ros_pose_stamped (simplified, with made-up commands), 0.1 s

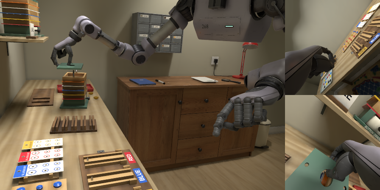R 588 -498 237, 0 0 -100, 91 -42 -1, 31, tips 15 23 124, 22 68 126, 5 69 125, -12 42 56, -28 40 51. L 472 388 185, 43 30 -85, -90 26 -36, 0, tips 32 -78 94, 26 -110 121, 5 -40 64, -11 -38 59, -27 -36 54. Base. Camera 927 622 396, -58 -77 -26, -81 59 5
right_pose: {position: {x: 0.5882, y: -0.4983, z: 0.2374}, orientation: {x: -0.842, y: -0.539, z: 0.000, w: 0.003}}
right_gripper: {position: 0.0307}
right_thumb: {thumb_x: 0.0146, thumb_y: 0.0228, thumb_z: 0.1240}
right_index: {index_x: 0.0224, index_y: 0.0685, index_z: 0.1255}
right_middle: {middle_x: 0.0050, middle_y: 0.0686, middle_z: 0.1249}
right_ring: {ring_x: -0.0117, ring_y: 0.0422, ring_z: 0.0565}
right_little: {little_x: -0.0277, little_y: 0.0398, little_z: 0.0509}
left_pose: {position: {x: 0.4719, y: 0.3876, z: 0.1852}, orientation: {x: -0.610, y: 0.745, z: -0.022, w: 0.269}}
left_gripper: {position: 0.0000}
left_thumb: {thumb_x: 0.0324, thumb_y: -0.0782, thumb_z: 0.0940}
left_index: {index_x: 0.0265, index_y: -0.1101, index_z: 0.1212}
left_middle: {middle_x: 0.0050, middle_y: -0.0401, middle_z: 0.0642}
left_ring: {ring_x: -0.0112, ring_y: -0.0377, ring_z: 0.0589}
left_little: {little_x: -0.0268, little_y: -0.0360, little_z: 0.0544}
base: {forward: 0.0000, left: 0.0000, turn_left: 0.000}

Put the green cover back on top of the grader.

right_pose: {position: {x: 0.5621, y: -0.5464, z: 0.2414}, orientation: {x: -0.847, y: -0.532, z: 0.000, w: 0.003}}
right_gripper: {position: 0.0162}
right_thumb: {thumb_x: 0.0166, thumb_y: 0.0430, thumb_z: 0.1190}
right_index: {index_x: 0.0214, index_y: 0.0580, index_z: 0.1230}
right_middle: {middle_x: 0.0050, middle_y: 0.0590, middle_z: 0.1217}
right_ring: {ring_x: -0.0116, ring_y: 0.0422, ring_z: 0.0564}
right_little: {little_x: -0.0274, little_y: 0.0399, little_z: 0.0508}
left_pose: {position: {x: 0.4717, y: 0.3875, z: 0.1851}, orientation: {x: -0.610, y: 0.745, z: -0.021, w: 0.269}}
left_thumb: {thumb_x: 0.0323, thumb_y: -0.0782, thumb_z: 0.0940}
left_index: {index_x: 0.0267, index_y: -0.1096, index_z: 0.1210}
left_middle: {middle_x: 0.0050, middle_y: -0.0399, middle_z: 0.0650}
left_ring: {ring_x: -0.0108, ring_y: -0.0377, ring_z: 0.0589}
left_little: {little_x: -0.0269, little_y: -0.0360, little_z: 0.0543}
base: {forward: 0.0001, left: -0.0002, turn_left: 0.000}
